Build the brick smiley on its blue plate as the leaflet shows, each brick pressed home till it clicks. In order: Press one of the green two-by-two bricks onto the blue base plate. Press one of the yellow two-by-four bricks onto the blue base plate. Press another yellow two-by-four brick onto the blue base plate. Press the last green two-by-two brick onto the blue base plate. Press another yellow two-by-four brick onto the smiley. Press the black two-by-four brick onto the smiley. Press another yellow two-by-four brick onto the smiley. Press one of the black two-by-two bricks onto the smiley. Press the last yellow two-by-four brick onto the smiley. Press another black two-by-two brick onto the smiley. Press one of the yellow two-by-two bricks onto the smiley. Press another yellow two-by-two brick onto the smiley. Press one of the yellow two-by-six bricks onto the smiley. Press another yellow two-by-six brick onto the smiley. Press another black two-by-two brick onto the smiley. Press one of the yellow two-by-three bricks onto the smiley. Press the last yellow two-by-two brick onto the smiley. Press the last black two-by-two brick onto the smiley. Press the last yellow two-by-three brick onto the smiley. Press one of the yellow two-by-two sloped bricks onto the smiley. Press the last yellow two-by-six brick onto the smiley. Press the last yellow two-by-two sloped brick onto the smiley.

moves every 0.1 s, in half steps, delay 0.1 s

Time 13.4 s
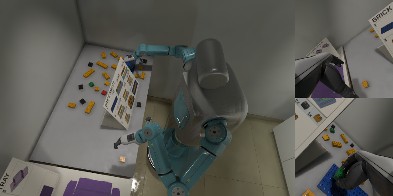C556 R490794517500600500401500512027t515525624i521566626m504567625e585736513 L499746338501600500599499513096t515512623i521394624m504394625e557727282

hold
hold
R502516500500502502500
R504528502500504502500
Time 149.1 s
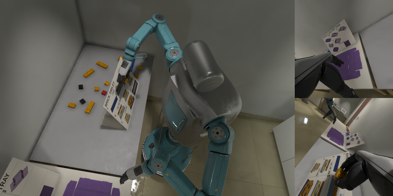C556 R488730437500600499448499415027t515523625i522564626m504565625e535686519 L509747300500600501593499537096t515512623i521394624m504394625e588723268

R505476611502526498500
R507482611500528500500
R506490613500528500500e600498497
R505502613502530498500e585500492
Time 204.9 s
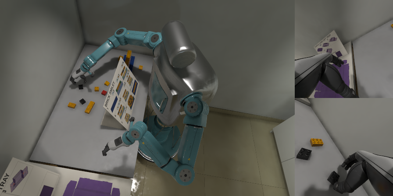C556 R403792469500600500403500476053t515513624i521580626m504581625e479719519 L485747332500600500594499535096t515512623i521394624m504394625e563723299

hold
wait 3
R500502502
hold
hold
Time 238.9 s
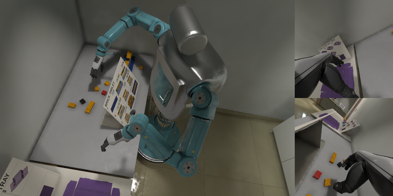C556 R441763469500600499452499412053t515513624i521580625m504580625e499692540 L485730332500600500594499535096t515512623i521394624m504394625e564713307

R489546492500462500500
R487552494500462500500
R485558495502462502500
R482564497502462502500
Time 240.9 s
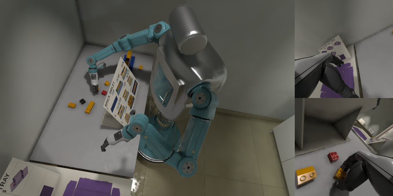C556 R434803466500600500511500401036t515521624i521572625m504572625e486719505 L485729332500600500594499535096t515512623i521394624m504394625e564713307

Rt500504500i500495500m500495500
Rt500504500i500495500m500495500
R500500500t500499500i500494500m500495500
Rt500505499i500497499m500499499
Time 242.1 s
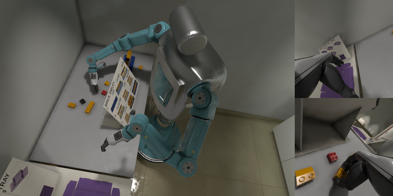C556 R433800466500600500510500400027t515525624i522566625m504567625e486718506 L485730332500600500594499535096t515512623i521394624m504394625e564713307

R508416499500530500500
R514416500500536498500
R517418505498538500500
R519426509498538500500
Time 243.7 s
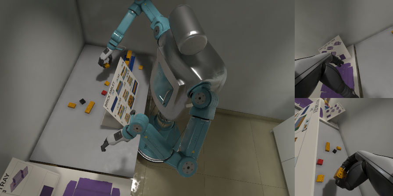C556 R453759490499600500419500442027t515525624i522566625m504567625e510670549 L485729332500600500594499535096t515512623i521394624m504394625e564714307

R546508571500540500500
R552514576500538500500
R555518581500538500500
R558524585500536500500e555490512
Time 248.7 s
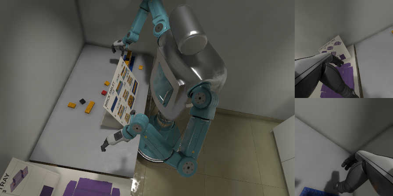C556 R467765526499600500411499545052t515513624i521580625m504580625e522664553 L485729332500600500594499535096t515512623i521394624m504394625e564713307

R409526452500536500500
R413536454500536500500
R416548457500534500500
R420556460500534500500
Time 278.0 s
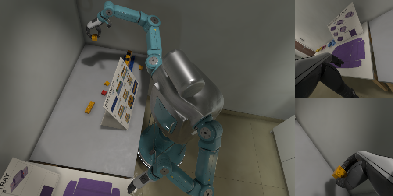C556 R437718516499600500400499492027t515526624i520568625m504568625e530690522 L518762296501600501584499554096t515512623i521394624m504394625e596753288

B443506457
B448505460
B457504466
B469503475
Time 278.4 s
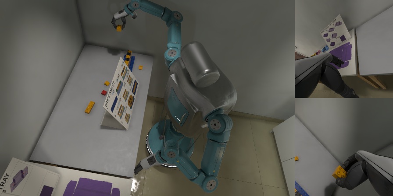C556 R476718546499600500400499505027t515526624i520568625m504568625e569690539 L527762317500600500591499542096t515512623i521394624m504394625e603753298

B483502487
hold
hold
hold
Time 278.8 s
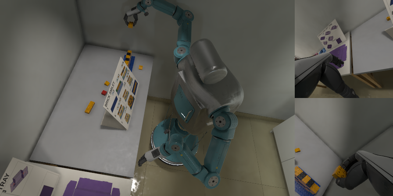C556 R491718555499600500401499510027t515526624i520568625m504568625e583690543 L531762324500600500593500538096t515512623i521394624m504394625e606753302

hold
hold
hold
hold
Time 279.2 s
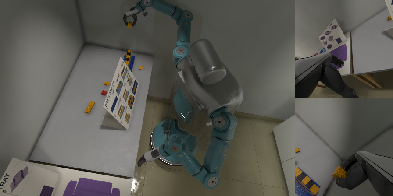C556 R490718555499600500401499510027t515526624i520568625m504568625e582690543 L530762324500600501592499538096t515512623i521394624m504394625e605753301

R500528500
R502558500500500502500t500514496
R502584502
R502598502
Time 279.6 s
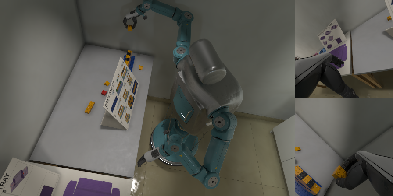C556 R490726555498600500401498510027t514526624i520568625m504568625e584691543 L530762324500600501592499538096t515512623i521394624m504394625e606753301

R502608500
R502610500
R504610503
R502608500
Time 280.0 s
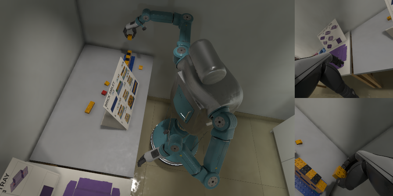C556 R490749555498600500401498510027t514526624i520567625m504568625e586695544 L530762324500600501592499538096t515512623i521394624m504394625e606753301

R502604500500502498500
R502596500e483524505
R502576500
R500554500
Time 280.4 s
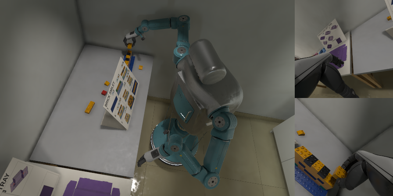C556 R491770555499600500401499511027t514526624i520567625m504568625e584700544 L530762324500600501593499538096t515512623i521394624m504394625e606753301

R502530500
hold
R500500500t502514496
hold
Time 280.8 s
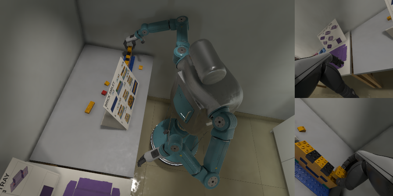C556 R491775555499600500401499511027t514526624i520567625m504568625e582701545 L530762324500600501592499538096t515512623i521394624m504394625e606753301

hold
hold
hold
R496500499
hold
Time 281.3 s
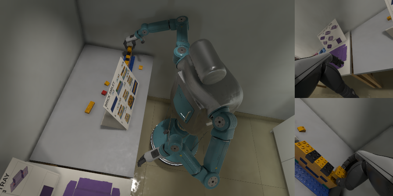C556 R491775555499600500401499511027t514526624i520567625m504568625e582701545 L530762324500600501592499538096t515512623i521394624m504394625e606753301

hold
hold
R500514498500502502500
R500528498500504502500
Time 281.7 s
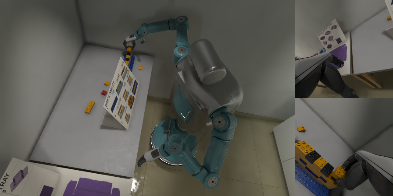C556 R490776555499600500401499511027t514526624i520567625m504568625e581701545 L530762324500600501592499538096t515512623i521394624m504394625e606753301

R498528498
R498520498
R500512498
R500506498
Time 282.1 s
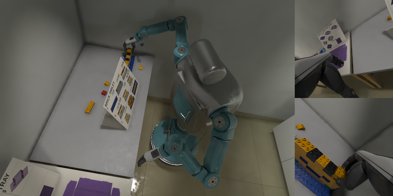C556 R490781554498600500401498513027t514526624i520567625m504568625e580702545 L530762324500600501592499538096t515512623i521394624m504394625e606753301

R500502498
hold
Rt503514497m501495498
hold
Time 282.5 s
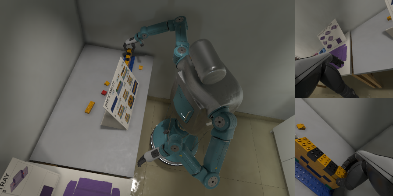C556 R490781554498600500401498513027t514526624i520567625m504568625e580702545 L530762324500600501592499538096t515512623i521394624m504394625e606753301

hold
R500504500
R500508500
R500508500
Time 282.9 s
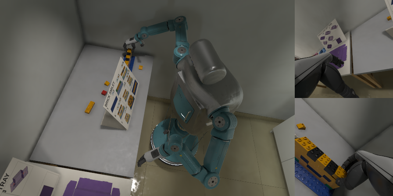C556 R490782554498600500401498513027t515526624i520567625m505568624e580702545 L530762324500600501592499538096t515512623i521394624m504394625e606753301

R500508500500500498500
R500510500
hold
hold
R502518498t503524493i500485495m500493498
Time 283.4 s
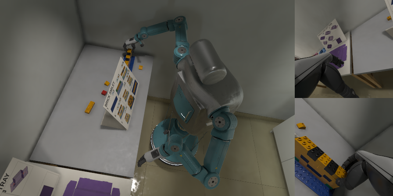C556 R490782554499600500401499513027t515526624i520567625m505568624e579702545 L530762324500600501593499538096t515512623i521394624m504394625e606753301

R504528499t504531489i500480493m500491497
R506526499t504532488
Ri499480493m500491497
R504520499
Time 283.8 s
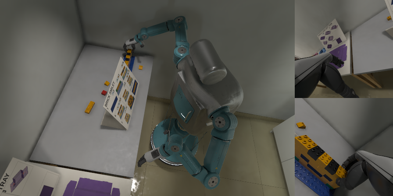C556 R490783554498600500401498513026t515526624i521566625m505567624e578702545 L530762324500600501593499538096t515512623i521394624m504394625e606753301

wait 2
R502510500t502517496i500490498m500495499
R500500502t501500500i501500500m500499500
R498498502t500499500i500501500m500501500
R498494500t500499500i500501500m500502500
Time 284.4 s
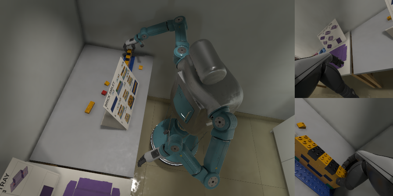C556 R490783554499600500401499513027t514525624i521567625m504568624e578702545 L530762324500600501592499538096t515512623i521394624m504394625e606753301

R498474498500500502500t500499500i500502500m500502500
R497454493499498504500t500498500i500503500m500503500e521496498
R490454478500488502500t500491499i500509500m500509500e515500499
R480466457500478500500t500490500i500510501m500510501
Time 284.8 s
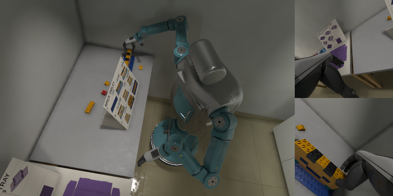C556 R490778554498600500401498512032t514523624i521570625m504570624e581701545 L530762324500600500592499538096t515512623i521394624m504394625e606753301

R464480436500470500500i500508500
R449492418500464500500
R440504414500462498500t501499500
R437512420500462498500
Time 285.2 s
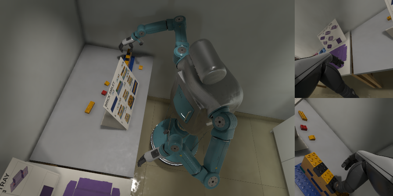C556 R483773541498600500400498492051t514514624i521579625m504580625e576702545 L530762324500600500592499538096t515512623i521394624m504394625e606753301

R438520426500462500500
R439526430500462500500
R440530433500462500500
R444530435500462500500
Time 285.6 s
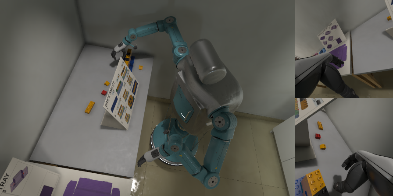C556 R470777525499600499407499464051t515514624i521580625m504580625e559705544 L530762324500600500592499538096t515512623i521394624m504394625e606753301

R448530436500462500500
R452530435500462500500
R457530432500460500500
R461530429500460500500
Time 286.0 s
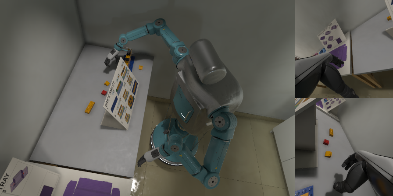C556 R459783511500600499420499440051t515514624i521580625m504580625e541708538 L530762324500600500592499538096t515512623i521394624m504394625e606753301

R470528425502462500500
R475524421502462500500
R484520419500464500500
R491518423500466500500e457510461
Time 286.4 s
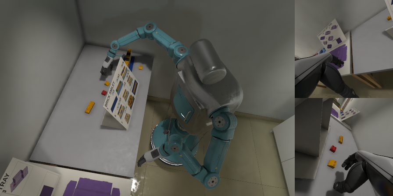C556 R452789495500600500441500420051t515514624i521580625m504580625e526710529 L530762324500600500592499538096t515512623i521394624m504394625e606753301

R498518440502472500500e466502467
R502516462502480500500
R502510480500490500500
hold
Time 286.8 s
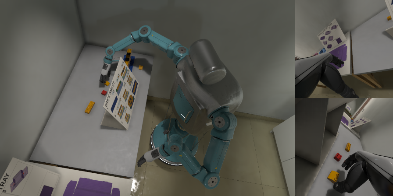C556 R451793482500600501458501409051t515514624i521580625m504580625e519712522 L530762324500600500592499538096t515512623i521394624m504394625e605753301

hold
hold
R500524500500502500500t500505500i500495500m500495500
R500548500500504500500
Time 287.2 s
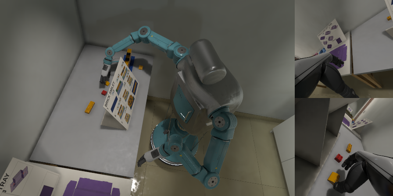C556 R451794481500600500459500409051t515514624i521580625m504580625e518712521 L530762324500600501592499538096t515512623i521394624m504394625e606753301

R500552500t500505500m500495500
R500538502500502502500t500504500i501496500m500495500
R500522500t500504500i501496500m500495500
R500512500i500496500m500495500
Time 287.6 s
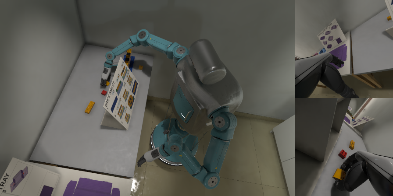C556 R451803482500600500458500409039t515520624i521574625m504573625e517717519 L530762324500600501592499538096t515512623i521394624m504394625e606753301

Rt500504500i500496500m500495500
Rt500504500i500496500m500495500
Ri500496500m500495500
Rt500499500i500496500m500499500
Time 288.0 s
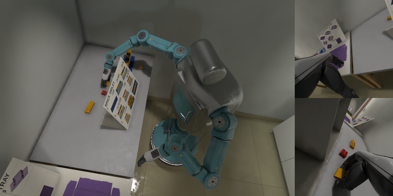C556 R451804482500600500458500409030t516523624i521569625m504568626e517718518 L530762324500600501592499538096t515512623i521394624m504394625e606753301

Ri500496500
Rt500502500i500501500m500498499
Rt500509499i500498500m500496499
Rt501515497i499495498m500495498
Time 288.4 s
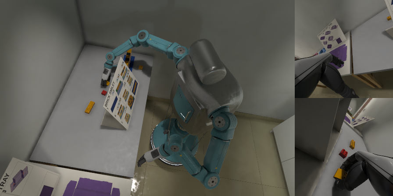C556 R451804482500600500458500409030t515522625i521567625m504567625e517718518 L530762324500600501592499538096t515512623i521394624m504394625e606753301

Rt501517496i499491497m500494498
R498484500 L493488493
R496454497i500490498m500493498 L484464478
R497424495 L475442464e473452472
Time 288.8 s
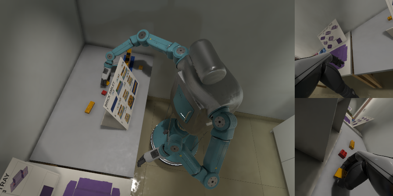C556 R451802481500600500458500409027t516525624i521567625m504566625e517717519 L529760323500600501592499538096t515512623i521394624m504394625e605753301

R497406493 L466430454e472430459
R497398487 L464424448e471426463
R494398478 L462422445e471430470
R490400467 L461420443500500502500e472432476
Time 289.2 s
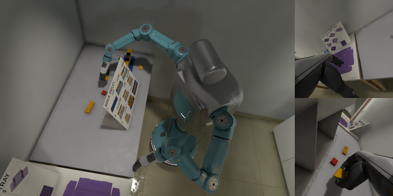C556 R450782479499600500458500409027t516525624i521566625m504566625e520709523 L522745313501600501593499538096t515512623i521394624m504394625e598740295

R490402457 L459422441e466440487
R488406447500498500500 L459424441
R488414438 L457426440
R488422430 L459428443
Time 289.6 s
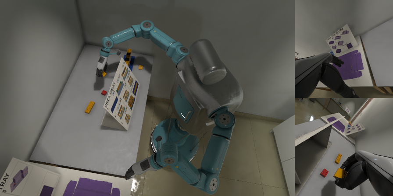C556 R448762470499600500458500409027t516525624i521566625m504566625e519703523 L514729300500600501593499538096t515512623i521394624m504394625e591727292

R488430420 L460434445
R492446417500498500500 L467446452
R498464420 L473460460
R509488436498496500500 L483474474
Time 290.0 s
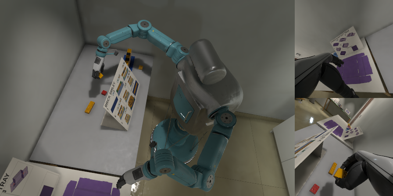C556 R446748453499600500459500409027t516525624i521566625m504566625e514698516 L506716289500600501593499538096t515512623i521394624m504394625e582717293

R523510458
R526520471500498500500 L498498500
R516514471500498500500t500516496
R506504473
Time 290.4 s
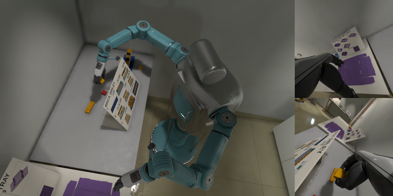C556 R450750444499600500461500408027t516525624i521566625m504566625e512697513 L504714287500600500593500538096t515512623i521394624m504394625e580713294

hold
hold
hold
hold
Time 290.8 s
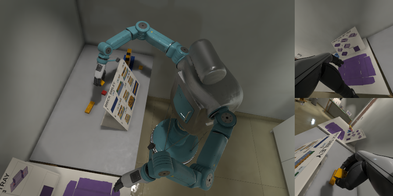C556 R450750441500600500461500408027t515525624i521566625m504566625e511697512 L504714287500600500593500538096t515512623i521394624m504394625e580714294

hold
L498500498
hold
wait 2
B501501498
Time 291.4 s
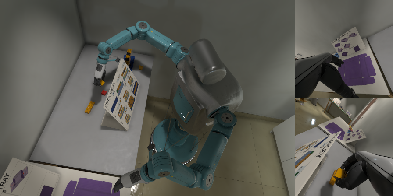C556 R450750441500600500461500408027t515525624i521566625m504566625e511697512 L504714287500600500593500538096t515512623i521394624m504394625e580713294

B502502493
B503505486
B504508478
B506510469
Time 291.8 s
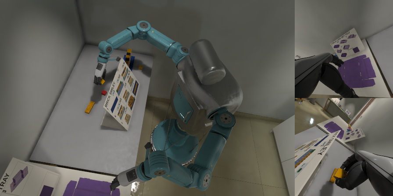C556 R450750445500600500458500409027t515525624i521566625m504566625e512697513 L499714289500600500594500535096t515512623i521394624m504394625e577713293

B508512462
B509514456
B510516450
B511518444
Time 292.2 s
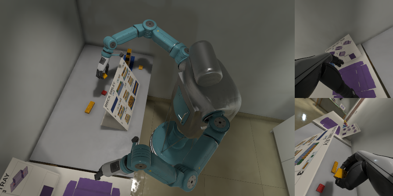C556 R453750458499600500447500415027t515525624i521566625m504566625e522697518 L483714297500600500597500523096t515512623i521394624m504394625e562713292

B513520438
B514522433
B515523429
B515524426
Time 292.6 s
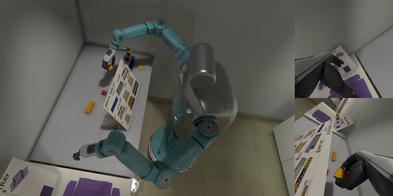C556 R461750479499600500432499427027t515525624i521566625m504566625e540697523 L458714315500600500600500503096t515512623i521394624m504394625e536713295

B516525423
B517525421
B517525420
R500502500 B517526419
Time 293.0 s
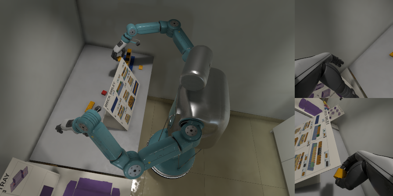C556 R476750501499600500416499446027t515525624i521566625m504566625e563697525 L434714343500600500598500479096t515512623i521394624m504394625e505713304

B517526419
B517525420
B516525421
B516524424
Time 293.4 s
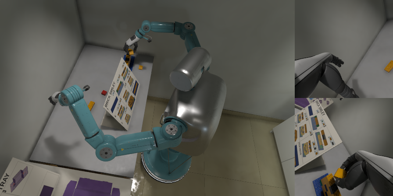C556 R497750519499600500405499468027t515525624i521566625m504566625e587697522 L417714377500600500590500456096t515512623i521394624m504394625e476713322

B515523427
B514522431
B513521435
B512520440
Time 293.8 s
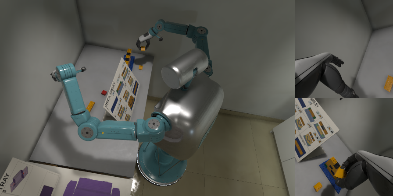C556 R519750531499600500401499490027t515525624i521566625m504566625e608697513 L409714410500600500578500437096t515512623i521394624m504394625e454713344

B511518446
B510516452
B509513458
B507511465
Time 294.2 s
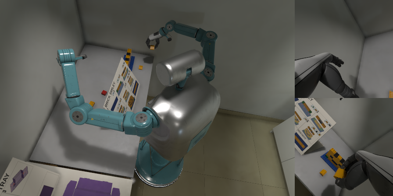C556 R536750537499600500400499506027t515525624i521566625m504566625e622697504 L408714435500600500566500425096t515512623i521394624m504394625e441713363

B505509473
B504507480
B502504488
hold
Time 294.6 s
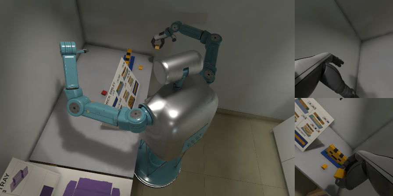C556 R545750538500600500401499514027t515525624i521566625m504566625e628697498 L409714447500600500560500420096t515512623i521394624m504394625e436713374

hold
hold
hold
hold
hold
